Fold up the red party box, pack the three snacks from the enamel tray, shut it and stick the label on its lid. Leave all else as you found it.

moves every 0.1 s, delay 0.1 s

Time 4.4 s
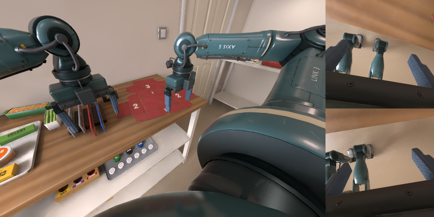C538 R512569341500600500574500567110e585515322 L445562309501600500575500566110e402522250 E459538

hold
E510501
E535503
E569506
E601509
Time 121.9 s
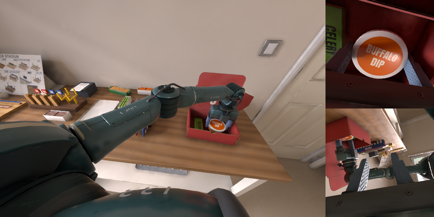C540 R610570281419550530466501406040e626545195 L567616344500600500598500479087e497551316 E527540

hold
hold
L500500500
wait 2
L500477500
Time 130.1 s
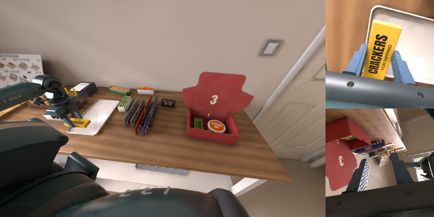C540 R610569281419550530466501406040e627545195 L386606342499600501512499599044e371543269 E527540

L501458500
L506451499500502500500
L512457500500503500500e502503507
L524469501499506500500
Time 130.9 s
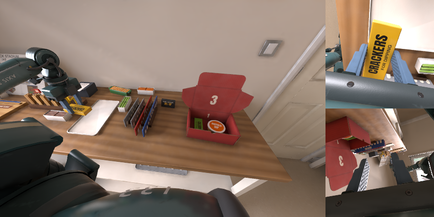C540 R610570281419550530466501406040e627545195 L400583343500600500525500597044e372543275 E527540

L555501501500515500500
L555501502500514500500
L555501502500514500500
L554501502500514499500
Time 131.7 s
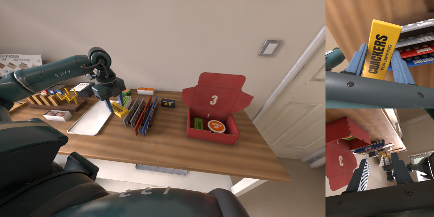C540 R610570281419550530466501406040e627545195 L443583344499600500561500579044e385541303 E527540

L555500502500514499500e535496535
L555500502500514499500e538497533
L555500501500514500500e541496531
L554502501500515500500
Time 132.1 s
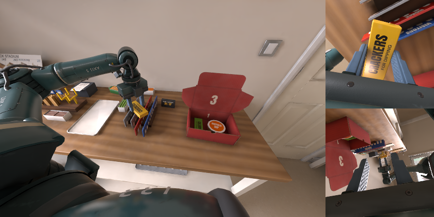C540 R610570281419550530466501406040e627545195 L469583345500600500578500563044e400539318 E527540

L554504502500515500500
L554507502500514500500
L554510501500514499500
L553512501500515499500
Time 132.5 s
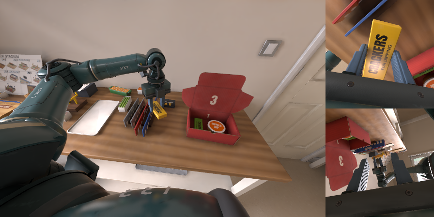C540 R610570281419550530466501406040e627545195 L492585346499600500589501545044e420538329 E527540

L553512501500516500500
L553512500500518500500
L553511500500520499500
L553510500500522499500
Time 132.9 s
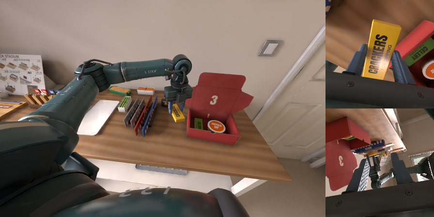C540 R610570281419551530466501406040e626545195 L514590346499600500597501523044e441540334 E527540

L553509500500523500500
L553509499500523500500
L549509499500522500500
L530505500501514499500
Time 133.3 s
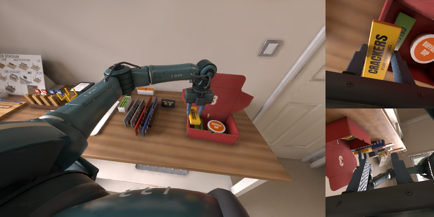C540 R610570281419551530466501406040e626545195 L536594346499600500600501491044e463542333 E527540

L511501501501505499500
hold
hold
L501505507
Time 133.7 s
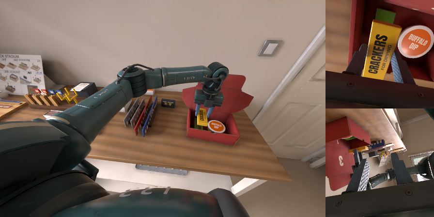C540 R610570281419550530466501406040e627545195 L545596346499600501598501479044e471543331 E527540

L503512512499500499500
L502521509
L501526504
L500528501
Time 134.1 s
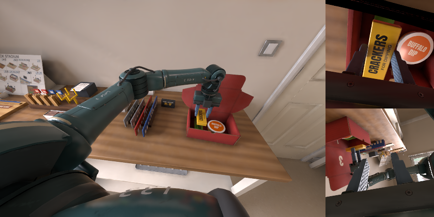C540 R610570281419550530466501406040e626545195 L545600349500600500598500479044e472545330 E527540

L500527500
L500521500
L500513500500500500513
L500505500
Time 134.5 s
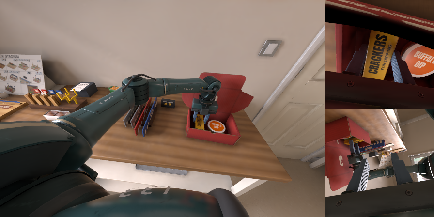C540 R610570281419550530466501406040e627545195 L545611350500600500598500479044e473550330 E527540

hold
hold
hold
hold
L500480500
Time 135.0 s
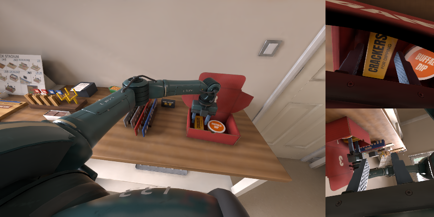C540 R610570281419550530466501406040e627545195 L545613350500600500598500479057e473551330 E527540

L500460499
L498453494
L496460486
L494469474
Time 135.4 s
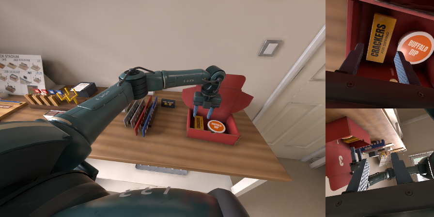C540 R610570281419550530466501406040e627545195 L545598348500600500598500479057e472545331 E527540

L492478466
L494489475
hold
L500501499
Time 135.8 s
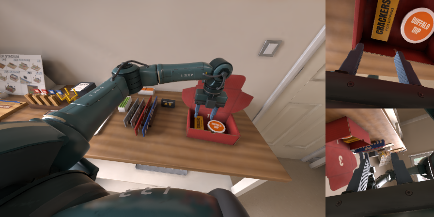C540 R610570281419550530466501406040e627545195 L542590338500600500598500479057e468540332 E527540

L500501500500500500500
hold
hold
hold
B501496503
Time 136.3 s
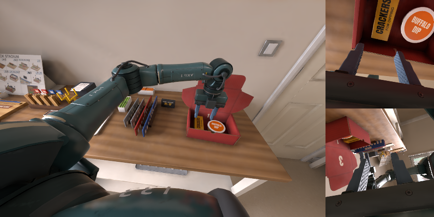C540 R610570281419550530466501406040e627545195 L542590337500600500598500479057e467540332 E527540

B502490509
L501500500 B504483516
B506477522
B507472527
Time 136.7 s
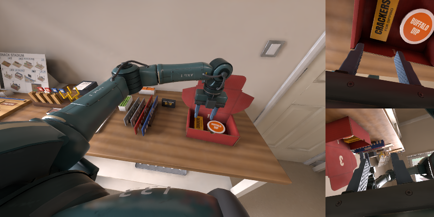C540 R610570281419550530466501406040e625545194 L542590337500600500598500479057e467540333 E527540

B508468531
B509465534
B509465535
B509466534
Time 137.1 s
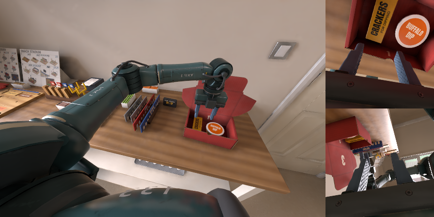C540 R610570281419550530466501406040e624545194 L542590337500600500598500479057e467540333 E527540

B509468531
B508471528
B506476523
B504483517
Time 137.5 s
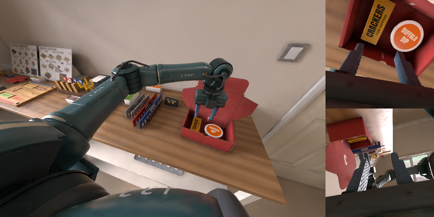C540 R610570281419550530466501406040e625545194 L542590337500600500598500479057e467540333 E527540

B502489511
hold
hold
hold
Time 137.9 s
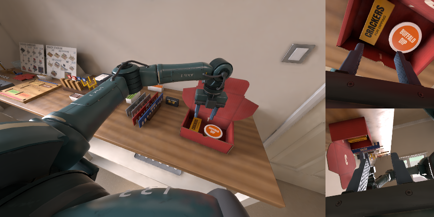C540 R610570281419550530466501406040e626545195 L542590337500600500598500479057e467540332 E527540

hold
hold
R499499502497501502500 L498499498498500499540
R495496511484504510500 L484496491488502494540
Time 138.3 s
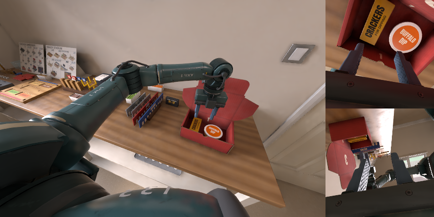C540 R610570281419550530466500406040e626545195 L542590337500600500598500479057e467540332 E527540

R490492520470508519500 L470493486476502489540
R487490527462510524500 L464491494471495487535
R487490527460511525500 L467488505471488488500
R488490526460511525500 L471487512472483490500
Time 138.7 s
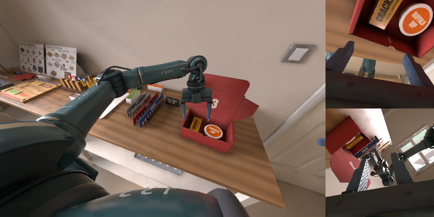C540 R606567289409537520463452421040e627547207 L531587334516594469597479486093e453546334 E527540

R488490526461511525500e497502529 L472487516472481490500
R488490527461511525500 L472487517472480491500
R488490527460511524500 L472486518472479491500
R488492528459510524500 L473486517472480491500
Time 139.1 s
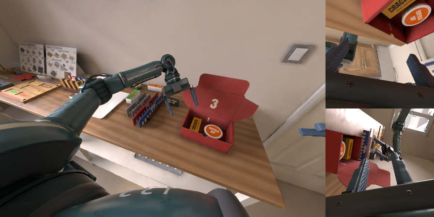C540 R601563300403514520480408467040e626548219 L519581341541571443591467524106e436553333 E527540

R489492530459509522500 L473487517473480491500
R489493532458508520500 L477488519473481491500
R489494533457508519500e496496515 L482488523474481491500
R490495535456507518500e495493518 L492489529476483492500
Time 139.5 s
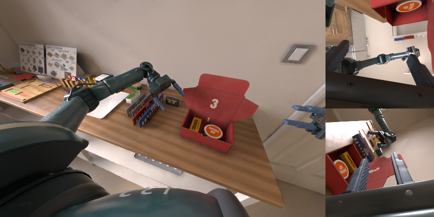C540 R596559313404498528510404527040e624550227 L509576349567540437574473561106e423559329 E527540

R491496537455505518500e492492522 L501490535478484493500
R491496538455505517500 L512492540480486493500
R491496538455504517500 L519494544482487494500
R490496537457504516500 L527495538485489495500
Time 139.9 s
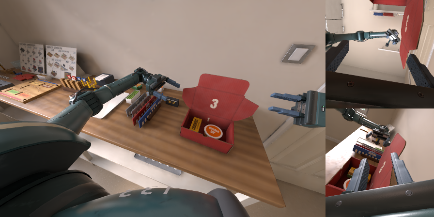C540 R592557329407496538534445577040e621547236 L510572364583513446555488582106e425563328 E527540

R489496536459504515500 L533496529488491496500
R484497531468504512500 L540497513492493497500
R479498526478503509500 L545498499496496499500
R474500520488501504500 L549500487498498500500
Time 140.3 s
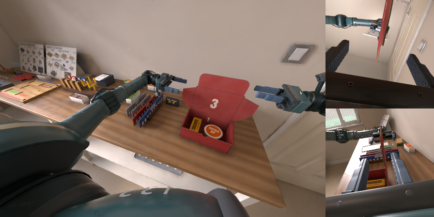C540 R586556343410499543543498590040e616544247 L524571374589500455545499589106e442564331 E527540

R473499517496500501460 L548500483
R481500510 L531501487
L512500495
hold
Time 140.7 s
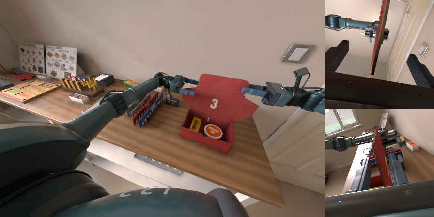C540 R577556349410500544544505590027e612544252 L540571369590500456544500590106e449567331 E527540

hold
hold
hold
hold
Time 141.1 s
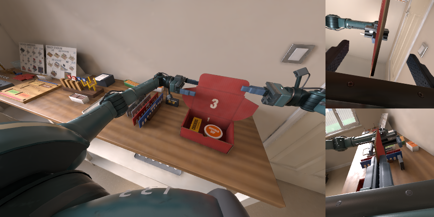C540 R577556348410500544544505590002e612544252 L540571369590500456544500590106e449567331 E527540

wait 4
L499500500
hold
hold
hold
R499501498509500496500
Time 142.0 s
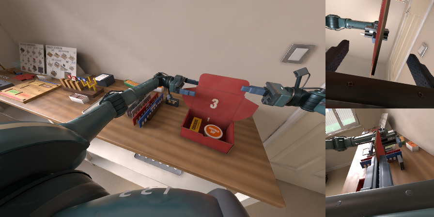C540 R577556348410500544544504590002e612544252 L540571369590500456544500590106e449567331 E527540

R498502496519500491500e504501494
R498503495523500489500e504501494 Le499497501
R498504496524500489500
R498506496524500488500
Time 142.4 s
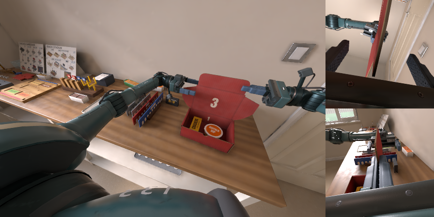C540 R577555347410500544543482588002e614543250 L540570369590500456544501590106e448566331 E527540

R498507496525500488500 L500502500
R499508497525500488500
R499509498524500488500
R499510498524500488500
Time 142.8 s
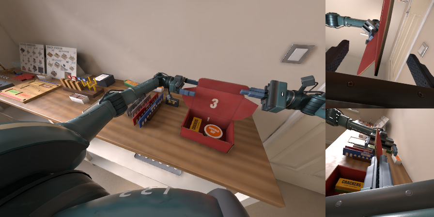C540 R576557345410500544537446576002e615547248 L540571369590500456544500590106e449566331 E527540

R499511498524500488500
R499511499524500488500
R500512499523500488500
R500512500523500488500
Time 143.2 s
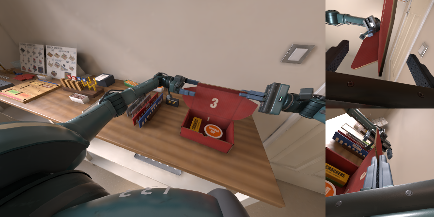C540 R575560344410499544526418551002e616550246 L540571369590500456544500590106e448566331 E527540

R500513501523500488500
R501513501523500488500e498507502
R501513502523500488500
R501514502523500488500
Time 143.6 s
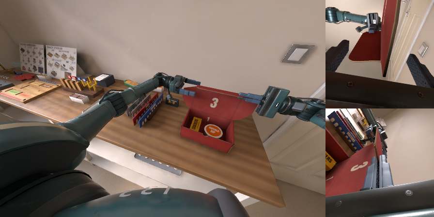C540 R575563344410499544511403520002e615554246 L540571369590500456544500590106e448566331 E527540

R501514503523500488500
R501514503523500488500
R501513503520500489540
R500506501509500495540
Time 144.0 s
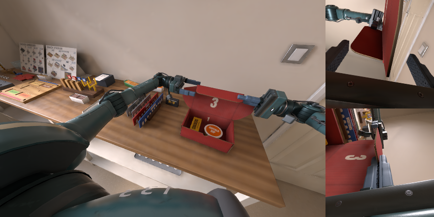C540 R576566345410499544494401485002e614557247 L540571369590500456544500590106e448566331 E527540

R499499497496500501540
R498491495490500504532
R498490495489500505533
R499491495490500505500
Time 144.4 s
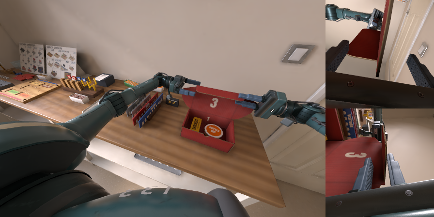C540 R575566344410500544492402484030e615557246 L540571369590500456544500590106e448566331 E527540

R500492495491500504500
R501491495492500504500
R504491494493500503500
R514489491499500500500
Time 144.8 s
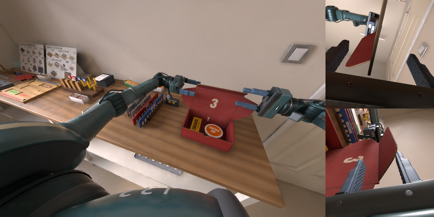C540 R575562342410500544499400497055e617555243 L540571369590500456544500590106e448566331 E527540

R524487488507500497510
R525486492517500492500e504493495
R519487500523500489500
R511489508527499486500
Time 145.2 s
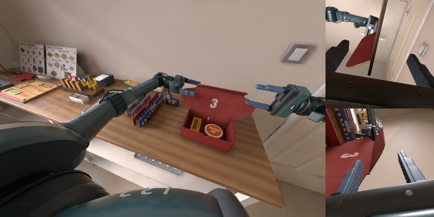C540 R583557338410500544494401488065e619552240 L540571369590500456544500590106e448566331 E527540

R507492512529499485540
R504497513530500485540
R503502512531500486533
R502507510531500485500
